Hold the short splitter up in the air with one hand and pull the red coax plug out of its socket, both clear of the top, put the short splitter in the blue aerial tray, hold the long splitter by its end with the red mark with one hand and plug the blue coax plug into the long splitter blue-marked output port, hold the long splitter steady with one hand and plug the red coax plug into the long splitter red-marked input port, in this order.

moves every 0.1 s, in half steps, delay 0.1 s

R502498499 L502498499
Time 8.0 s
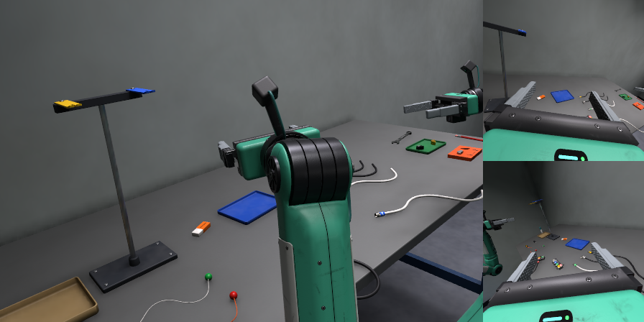C520 R605564488401509495496511599110e698632450 L499546397478510597597492523110e516626310

R500498497
R493500495500496500500
R482502492500492500500
R468504488500488500500
R453506480501482502500
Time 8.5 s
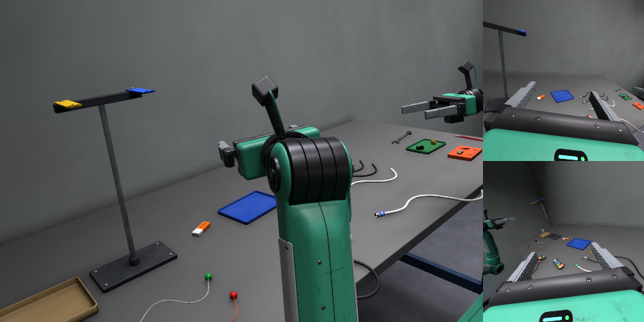C520 R603564488401509492493511599110e697632451 L499546397478510597597492523110e516626310

R442508473501476502500
R430510463501472502500
R419510454503468500500e447486525
R412512445504462502500e443480529
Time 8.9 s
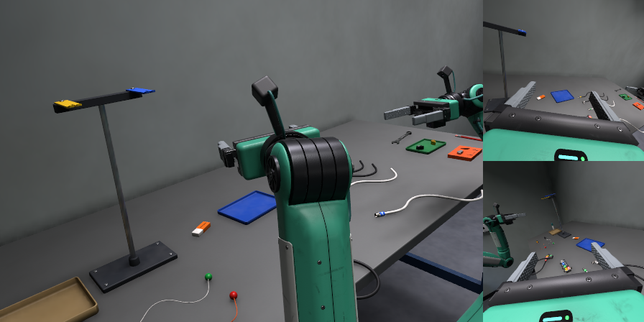C520 R590567482403509475476510597110e688631454 L499546397478510597597492523110e516626310

R404512433504458502500e433476530
R400514423506456500500e427472529
R398516411508454501500e423466530
R399520400510452499500e417460530 L503498497
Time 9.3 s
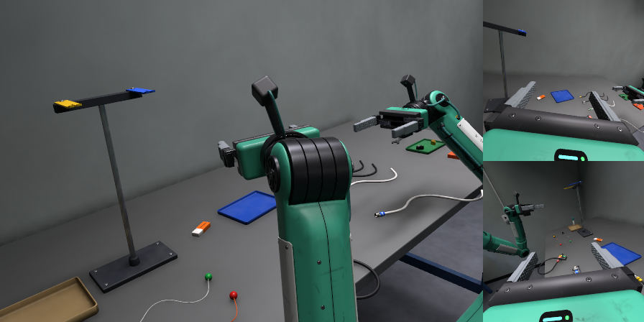C520 R570570468415509448448507585110e674626460 L499546397478510597597492523110e516626310

R404524393510452499500e416454528
R411528389513450499500e415446527
R418536388514452498500e413438525
R426544392514454495500e415434521
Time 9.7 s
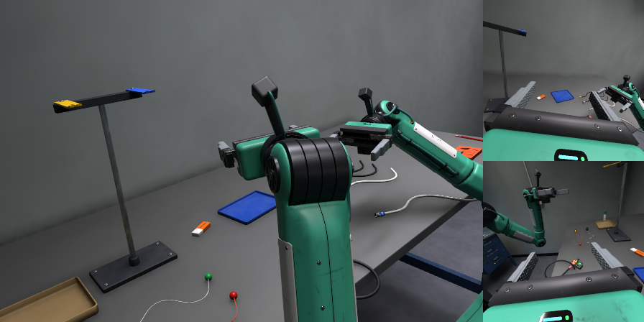C520 R548575445440514421421501561110e656617466 L499546397478510597597492523110e516626310

R437552398516456494500e417428517
R448556410517460495500e421424513
R457562423520464496500e426422509
R464566441522468494500e430420505
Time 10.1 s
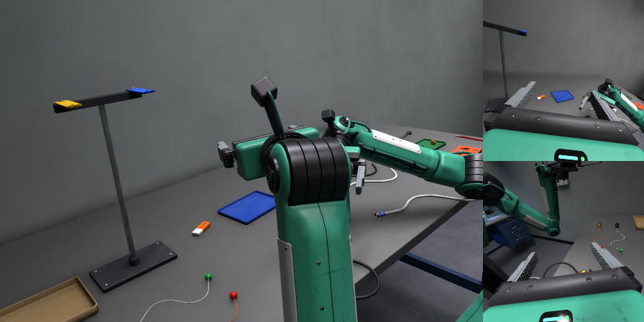C520 R533586424469526408405499531110e638602470 L499546396478510597597492523110e516626310

R470566460523474493500e435418501
R476562479523478493500e439418497
R482558497523480496500e444420493
R485552513524484497500e451426490
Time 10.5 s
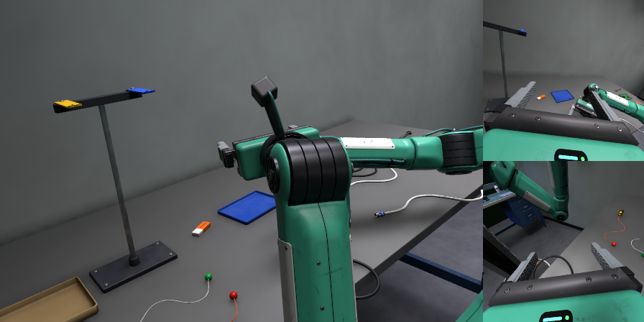C520 R526601414491541409401501510110e624585470 L499546396478510597597492523110e516626310

R486542526524488497500e456432486
R488534535523490499500e460434485
R489524542521492500500e467438484
R490514543523494502500e473448484
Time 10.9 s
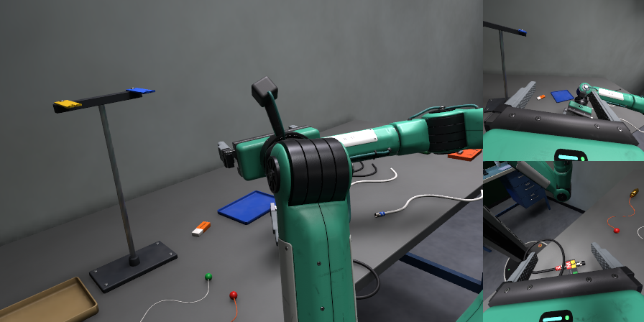C520 R522611419501556417400502500110e615569468 L499546396478510597597492523110e516626310

R492508542520496501500e474458483
R493504538515498502500e480462486
R495500534513498502500e482470486
R498496525510498502500e488480489
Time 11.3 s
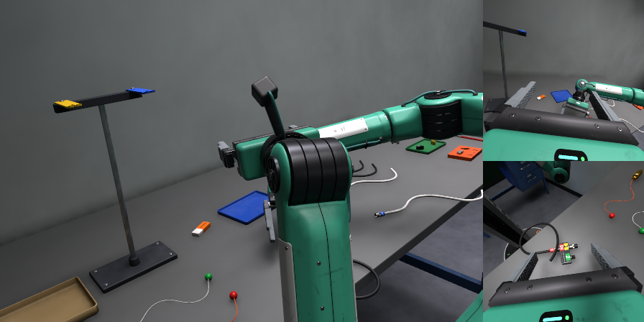C520 R520614428503567425400501497110e610559465 L499546396478510597597492523110e516626310

R500496516507498502500e489488491
R501498507
hold
hold
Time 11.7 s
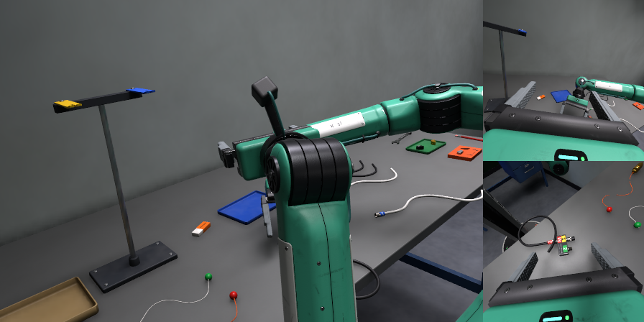C520 R519614432503570429400500495110e609556464 L499546396478510597597492523110e516626310

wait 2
R504498499
R507496499
hold
R504496499
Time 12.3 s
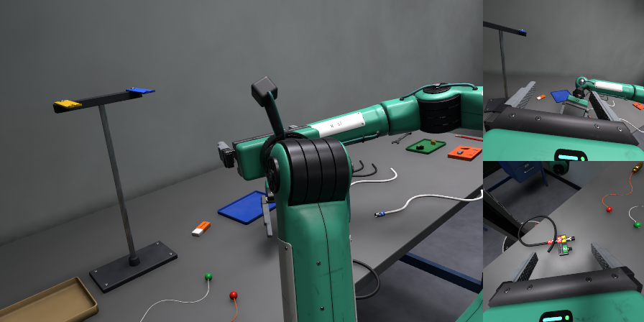C520 R519614432503570429400500495110e609556464 L499546396478510597597492523110e516626310

hold
hold
R505500496500500500460
R505504493500500500460
R506510492500500500460
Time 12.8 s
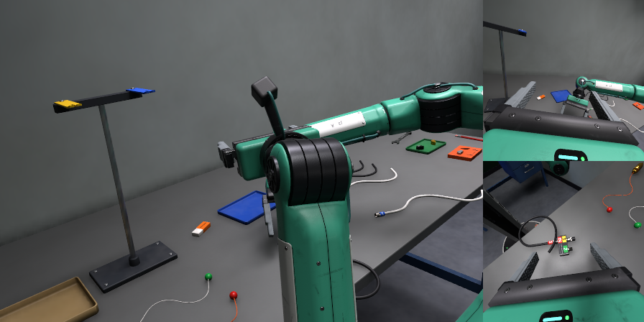C520 R519614432503570429400500495095e609555464 L499546396478510597597492523110e516626310

R506512489501500502460
R507514486501500502475
R505516485500500500500
R505518485
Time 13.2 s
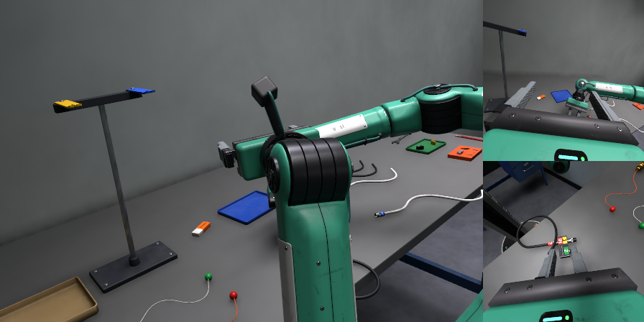C520 R520617430503571429400500495030e610557465 L499546396478510597597492523110e516626310

R504518483
R505518482
R505518482
R504514486
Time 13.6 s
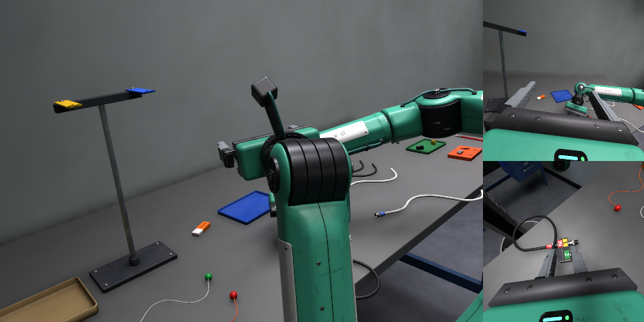C520 R520621426503571429400500495030e609559464 L499546396478510597597492523110e516626310

R504508489
R503504492
hold
hold
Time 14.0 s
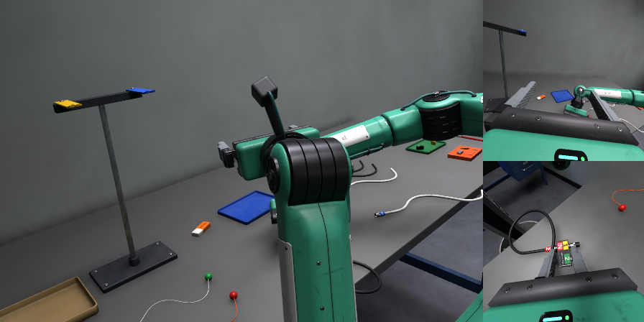C520 R521623424503571429400500495030e609560464 L499546396478510597597492523110e516626310

R503498500500500500470
hold
hold
hold
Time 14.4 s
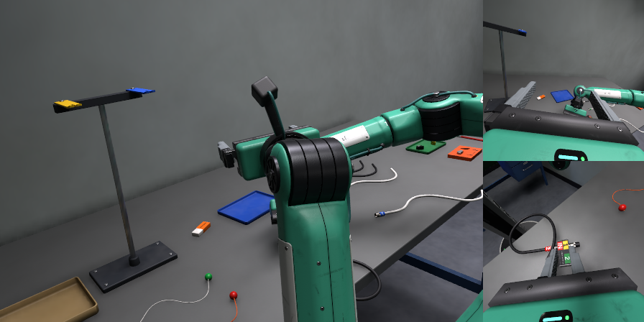C520 R521623424504571429400500495024e609560464 L499546396478510597597492523110e516626310

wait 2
R504486499 L504504507498500501460
R504472499 L507510517496498501460
R503454500500502500500 L511520530493496501460
R504442505500506500500 L513528542492496499460
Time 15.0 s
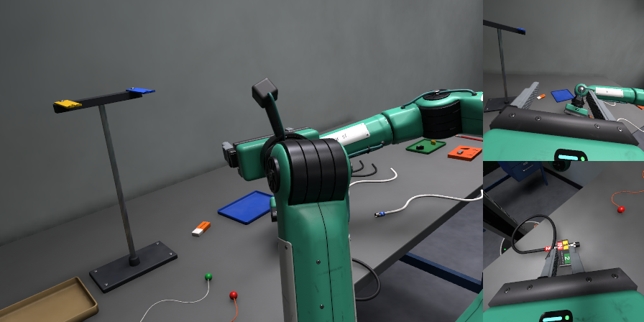C520 R521621424503571429400500495024e610559465 L499548398477512597597493523087e516626311

R505442512498512501500 L514536552489496499460
R506454519498520501500e527466527 L518540556487496498500
R505468527500528500500e537472534 L522544555487496498500
R506480532500532500500e543484537 L527544549486494499500
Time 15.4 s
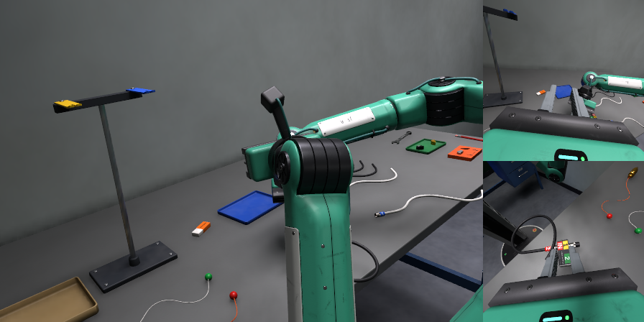C520 R521610426497571429400500505024e614552470 L501555409475519595596494527030e516626315

R509486535498536501500e546486537 L531548545485494498500
R508486536498536501500e549484534 L537546542485496498500
R509488535500536500500e545484530 L541550538483496496500
R508488536500538500500e542480527 L542548533485494495500
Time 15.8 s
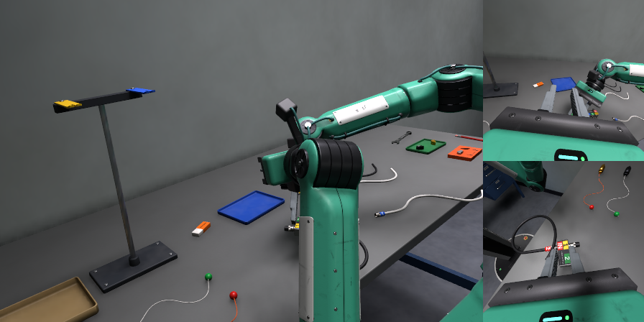C520 R522607434479571432405500530024e625547478 L508566420472530591595495531030e517628322

R508488536500536500500 L543548528486494496500
R508488536500536500500 L548550527485494498500
R508488536500536500500 L548550527483494496500
R508486536498536501500 L545548530485496495500
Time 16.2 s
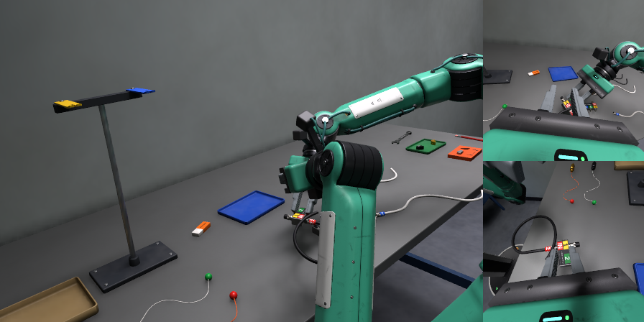C520 R523605443459571442418500558024e636540484 L518579427468542585593497537030e522632331

R509488537498538501500 L542550535486496496500e515504532
R510488536500538500500 L537548539486496496500e468472515
R509488535501536502500 L533546540486496496500e427442505
R506488534501534502500 L523542536486496496500e426436506
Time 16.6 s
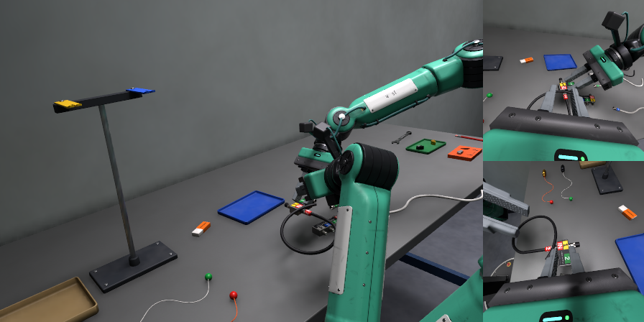C520 R524603450446570454435501576024e642534486 L526588435467551579592498540030e521630335

R505490530500530500500 L514534531e450450509
R505490524500526500500 L507522526496500498500e470468511
R506494516500518500500 L502514520497500500500e482482510
R504494507500510500500 L496508517e490488506
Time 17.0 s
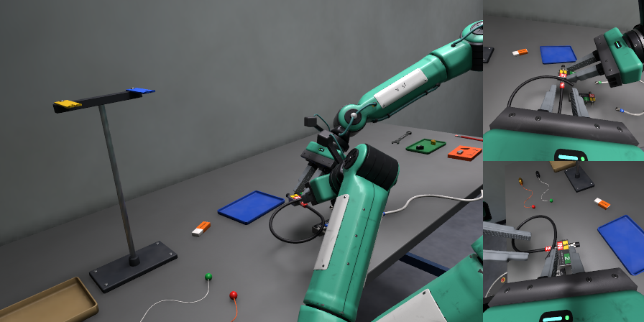C520 R525601457437570468454500589024e644523485 L529596442466557575591499542030e509620337

L496504511e494492502
L498502507498502501500
hold
hold
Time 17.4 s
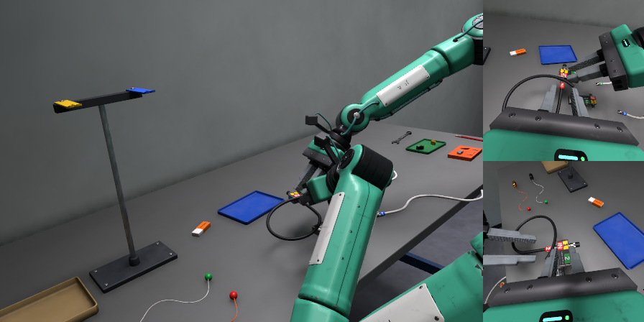C520 R525601458436570470459500591024e644521484 L528598445466557575591500542030e508618338

hold
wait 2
L503496497
hold
hold
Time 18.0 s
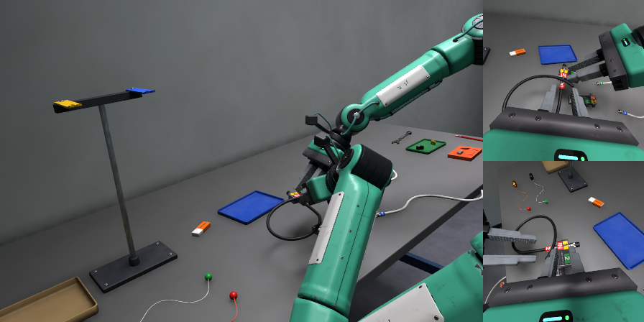C520 R525601458436571470458500591024e644521484 L528598445466557575591500541030e508618338

hold
L500504503500500500494
L495510510e495494497
L490514516e490490498
R502498499 L489514521e490490498
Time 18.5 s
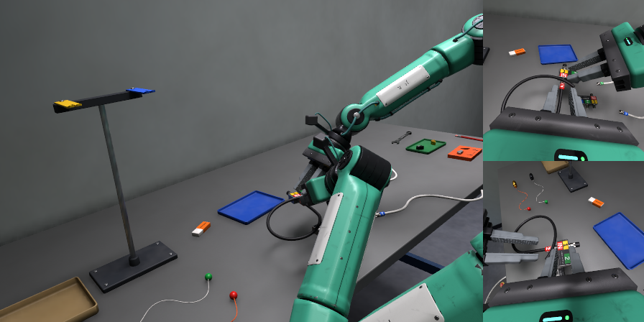C520 R525601458436570470458500591024e644521484 L527599446466558574591500541024e507618337

L492512515e496494501
L495504510e497496503
L500500506
hold
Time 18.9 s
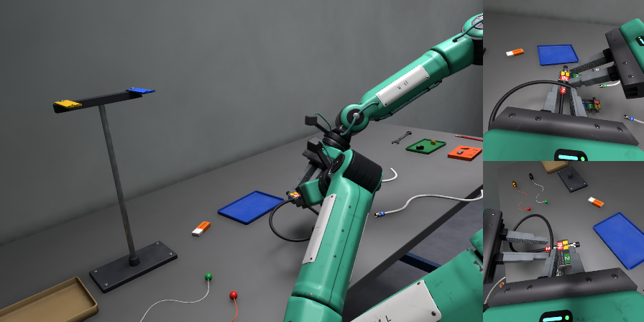C520 R525601458435570471459500591024e644521484 L525601449466558575591500541024e506616337

hold
L500498500500500500490
L500498500500500500490
L500498500500498500490
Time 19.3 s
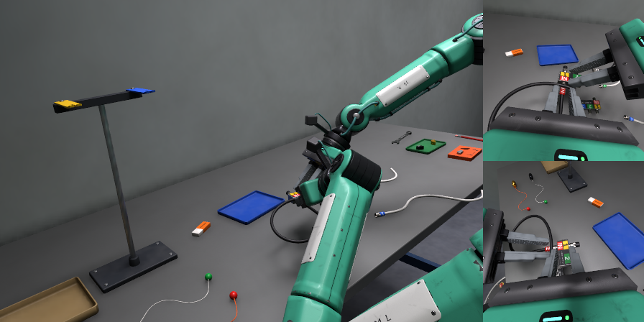C520 R525601458435570471459500591024e644521484 L525602449467558575591500541014e506616338

L500498500501498502486
hold
hold
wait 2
R502496499500502500500 L503498497500500500500
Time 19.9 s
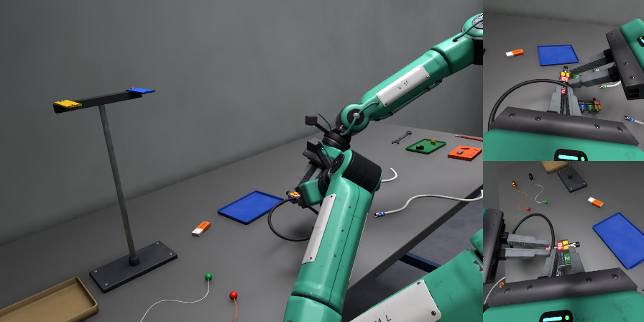C520 R525601458435571471459500591024e644520484 L525602449466557575591500541010e506616337

R501496502
R501496504501502502500 L503498495499500498500
R499496508501504502500 L505498493
hold
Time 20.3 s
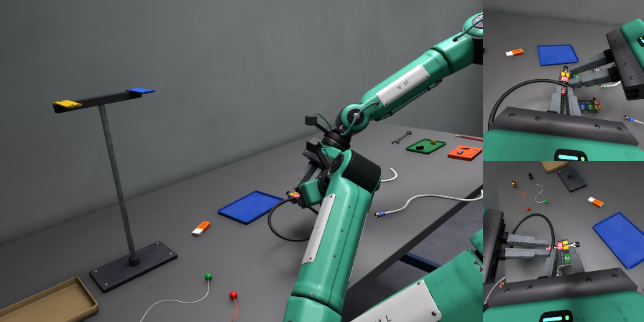C520 R525601458435571471459500591024e644520483 L525602449467558575591500541010e506616337

R499494511503504503500 L506498492
L509498489
L508500488497500500500
L509500486
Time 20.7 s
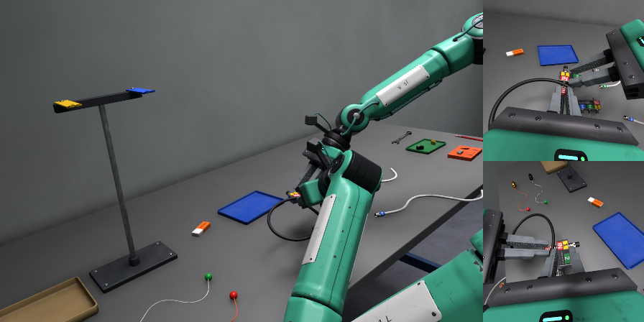C520 R525601458435570471459500591024e644520484 L525601449466557575591500541010e506616337

L509500486
L509498486
L507498486
R503500495 L508498485
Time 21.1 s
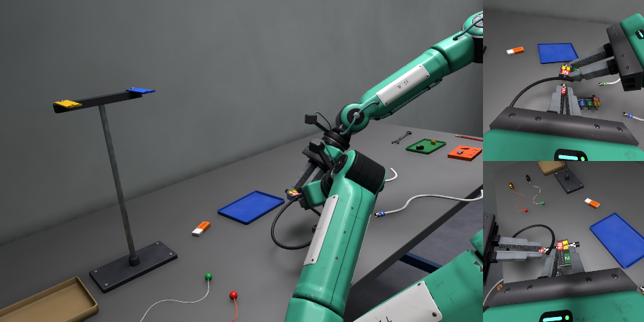C520 R525600460434570473461499592024e644519483 L526602447467558574591500541010e506616336

R505500490499498498500 L511498479e494496487
R505500490499496498500 L513496475501500502500e487488482
R505500493499496498500 L511496477e481482482
R505498496 L508498485e487486488
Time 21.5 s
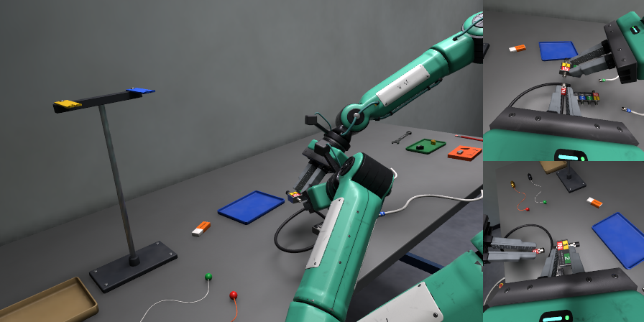C520 R525601458435571471459500591024e644520483 L528601443466558574591500541010e504615333

L505498493e495494497
hold
hold
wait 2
R498500504500502500500 L500500500500504500500
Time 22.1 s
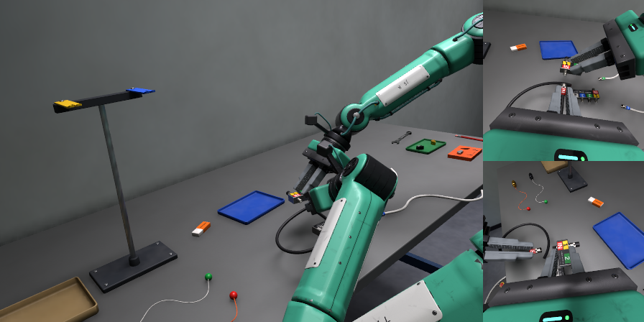C520 R525601458436571471459500591024e644520484 L528601441466558574591500541010e503613332

R492502512500504500500 L498500501500510500500
R482506521500508500500 L495502504501520502500
R472508532500510500500 L492504507500528500500
R469510540500512500500 L490506506502532499500
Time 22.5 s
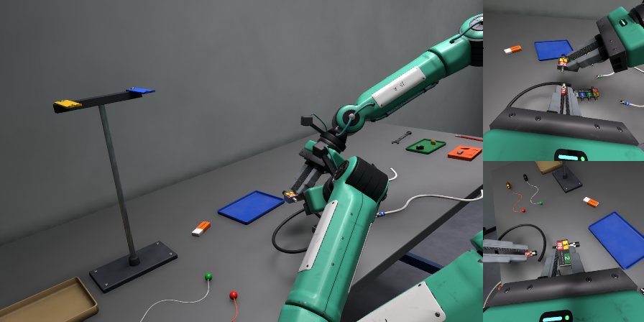C520 R521602463435571474463500593024e641522483 L527602442476558578596500529010e500610326

R466512543501514502500 L488506508502536499500
R466510546501514502500 L490506506500538500500
R464510547500514500500 L488504508500538500500
R466512546500514500500 L488506508500538500500
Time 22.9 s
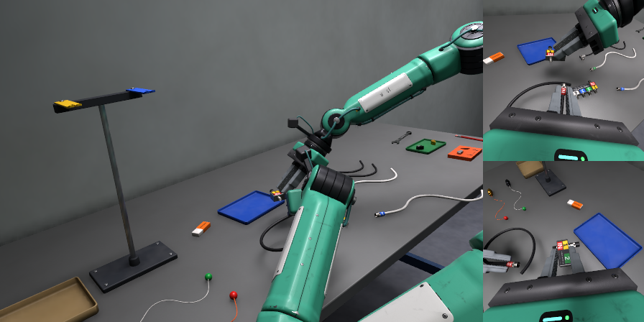C520 R514605471433571480472500596024e637525482 L524604444496558581600500505010e496604319

R466512546501516502500 L488506508500538500500
R464512544501516502500 L487504506500538500500
R464510544500514500500 L488504505500536500500
R466512546500514500500 L490504506502536499500
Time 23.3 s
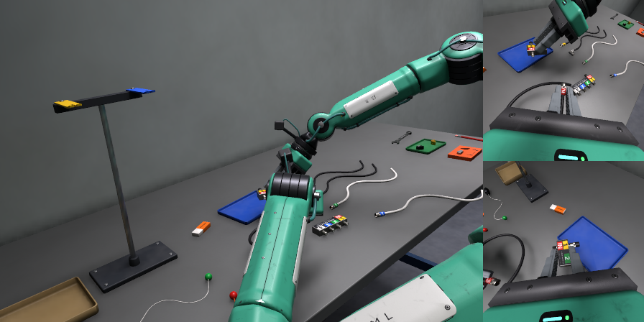C520 R505608481431571487482500598024e630531479 L521606446519558579597500477010e492596314

R466512546501514502500 L488506508501538502500
R469514543501514502500 L488506508501538502500
R473516537500512500500 L490506506500536500500
R481524527500510500500 L491516505500532500500
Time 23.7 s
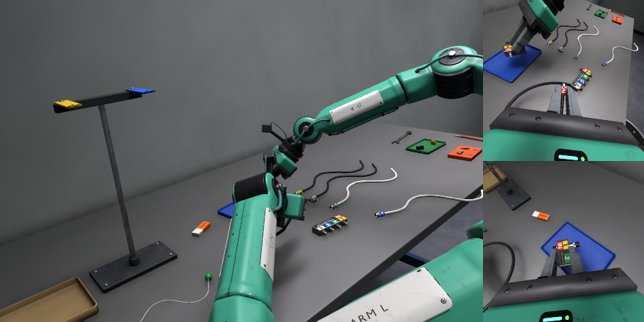C520 R498612491430571494492500600024e623538476 L518608447540557571587500451010e490594316

R489530518 L495528504500526500500
R495530507 L497546503501518502500
R501528502500502500500 L498556501501510502500
R503520500e486520491 L502556499
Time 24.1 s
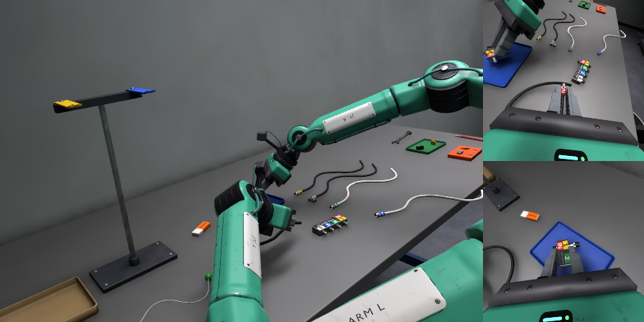C520 R495620495430571497496501600024e618546473 L516618448552557563577500436010e492598321

R503514497 L504544499
R504506499 L503528500
R504504499501500502510 L503512500500500500518
R503500500501500502507
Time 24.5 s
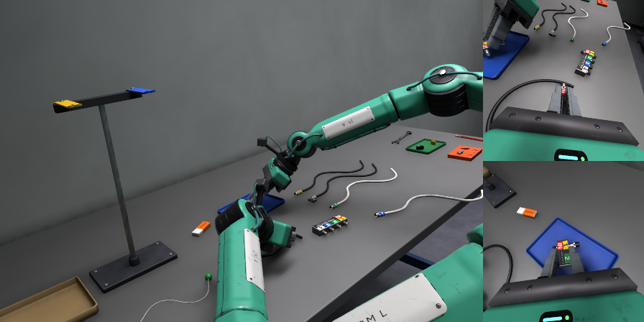C520 R495622494430571497496500600024e617547472 L516624448552557563577500436010e493600321

L502500499
L502498499
hold
hold
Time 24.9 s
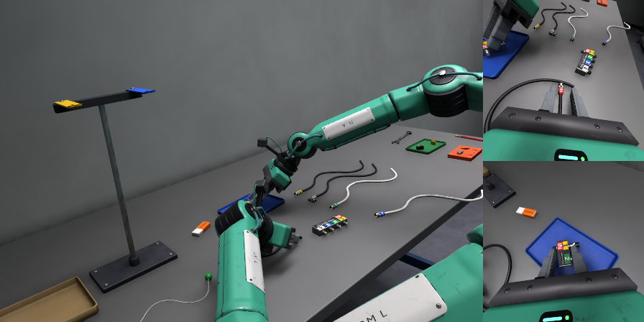C520 R495622494430571497496500600031e617548472 L516625448552557563577500436028e494601321

hold
hold
R504496499
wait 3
R504488499 L502492499
R507480499 L502486499
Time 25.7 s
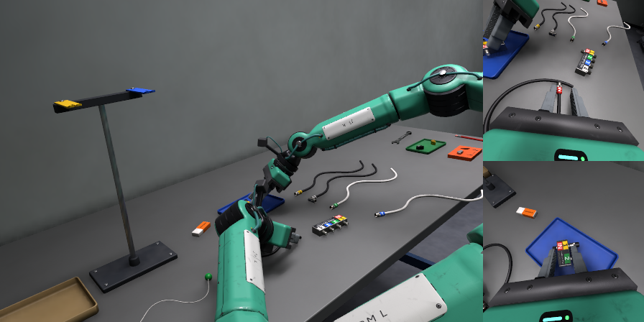C520 R495622495430571497496500600031e617548473 L516625448552557563577500436028e494601321

R520470496 L503476497498500501500
R533464489500498500497 L507468499497502503512
R555460484500496503500 L514464504494504505500
R574466478500494506500 L522468507491506508500
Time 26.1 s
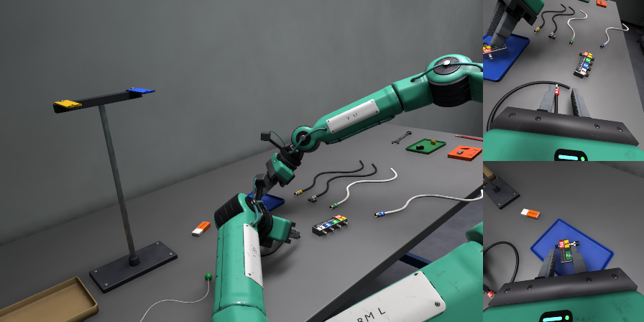C520 R498617494430571497496500600031e621541475 L516620448552558562577500436041e492599321

R588472476500494506500 L530470511489508512500
R595478472498494504500 L536472514486510515500
R598486470498494504500 L539478514483510514500
R598494470500492506500 L539484514483512514500
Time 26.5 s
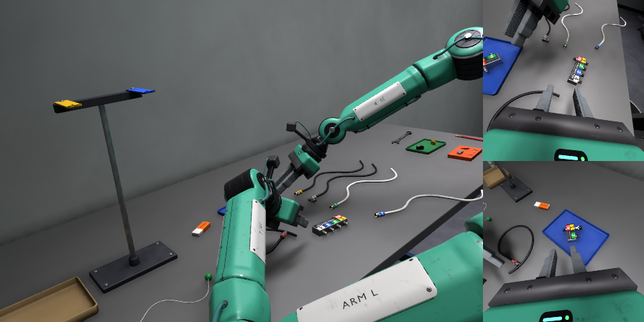C520 R516611489427568494492500600028e637527483 L522614450551567554573500431040e490594329

R600498468500492506500 L537490515485512516500
R601500470498494507500 L539494517486512518500
R601502470498494507500 L540496515486512518500
R600504468498492504500 L540496515486510518500
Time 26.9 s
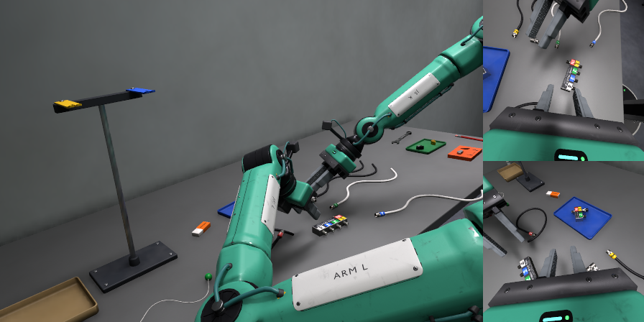C520 R540610482424564491487500599028e660519489 L531612454546580540566500425040e490589345

R598506470498492504500 L539496514486510518500
R598510470500494506500 L539500514486512518500
R598514470500494506500 L539506514486512518500
R594518471500492506500 L539510514487510519500
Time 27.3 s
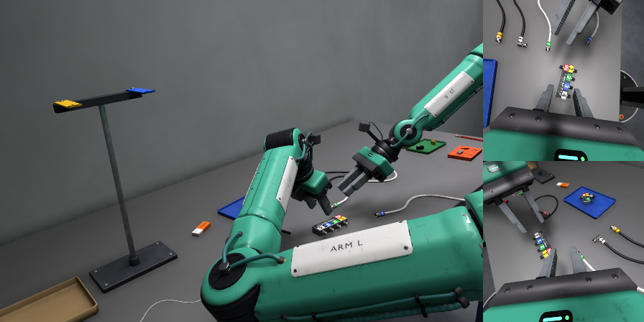C520 R558612477422561487484500599028e674519491 L538612457539588529560500420040e492586355

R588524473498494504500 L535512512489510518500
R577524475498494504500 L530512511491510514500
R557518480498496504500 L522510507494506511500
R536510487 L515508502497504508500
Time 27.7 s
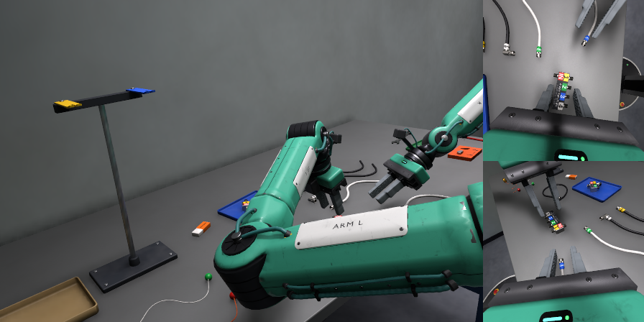C520 R579617471420558483479500598028e696528492 L546615461529594518553500415040e496583367

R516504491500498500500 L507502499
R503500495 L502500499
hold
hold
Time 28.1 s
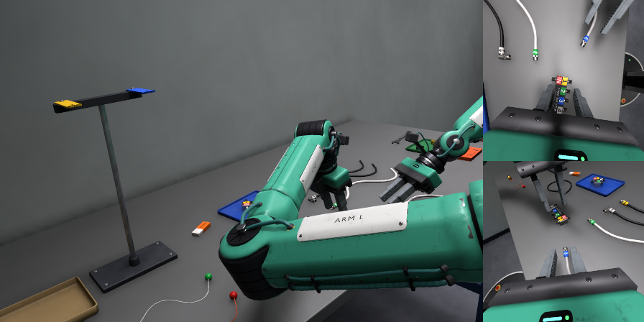C520 R582618470420557482478500598028e699530492 L548616461526595516552500415040e497583369

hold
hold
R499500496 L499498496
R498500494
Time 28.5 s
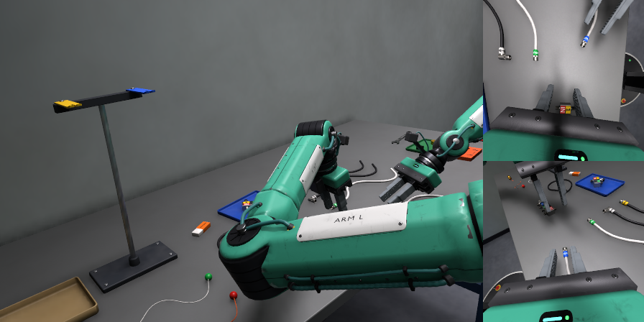C520 R582618470420557482478500598028e699530492 L548616461526595516552500415040e497583369

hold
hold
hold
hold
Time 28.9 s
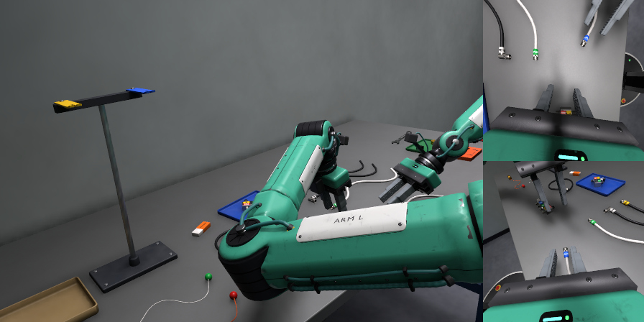C520 R582618469420558482478500598028e698529492 L547616461526595516552500415040e497583368

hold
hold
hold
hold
